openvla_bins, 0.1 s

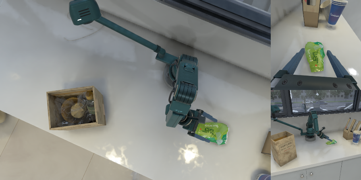R 315 169 1111, 77 39 51, -37 92 -14, 80. Camera 1187, -1 -16 -99

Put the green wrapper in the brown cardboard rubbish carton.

131 131 136 128 128 128 255
